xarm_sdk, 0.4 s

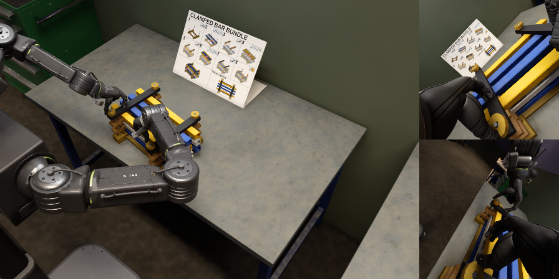R 459 -75 165, 0 0 -100, 26 97 0, 34, tips 16 18 104, 20 64 105, 5 65 105, -8 34 56, -18 33 50. L 508 112 163, -1 0 -100, -99 15 1, 60, tips 4 8 102, 20 -64 105, 6 -65 105, -8 -34 55, -18 -32 50. Base. Camera -108 -843 1190, 51 42 -75, 61 -79 -2
right.set_servo_cartesian([458.5, -75.1, 164.9, -179.8, -0.1, 165.2])
right.set_gripper_position(358)
right.move_thumb(15.6, 18.0, 103.7)
right.move_index(20.1, 64.4, 104.8)
right.move_middle(5.1, 64.7, 105.2)
right.move_ring(-8.2, 33.9, 55.5)
right.move_little(-17.6, 33.2, 49.7)
left.set_servo_cartesian([507.6, 112.1, 162.7, 179.5, -0.1, -98.5])
left.set_gripper_position(631)
left.move_thumb(3.9, 8.0, 102.4)
left.move_index(19.6, -64.3, 105.0)
left.move_middle(5.9, -64.7, 105.2)
left.move_ring(-8.4, -34.0, 55.1)
left.move_little(-18.1, -32.4, 49.7)
base.move(0.0, 0.0, 0.0)

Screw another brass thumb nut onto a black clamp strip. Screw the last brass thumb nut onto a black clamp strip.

right.set_servo_cartesian([455.5, -105.5, 162.5, -179.7, 0.0, 165.1])
right.set_gripper_position(419)
right.move_thumb(11.5, 11.8, 105.0)
right.move_index(20.0, 63.9, 104.8)
right.move_middle(5.1, 63.9, 105.3)
right.move_ring(-8.2, 34.2, 55.5)
right.move_little(-17.6, 32.6, 50.4)
left.set_servo_cartesian([488.5, 113.1, 162.6, 179.7, -0.1, -98.4])
left.set_gripper_position(175)
left.move_thumb(15.2, -36.4, 97.4)
left.move_index(19.5, -64.2, 105.0)
left.move_middle(5.8, -65.6, 105.1)
left.move_ring(-8.4, -34.0, 54.4)
left.move_little(-17.6, -32.5, 49.2)
base.move(0.8, 0.0, 0.0)
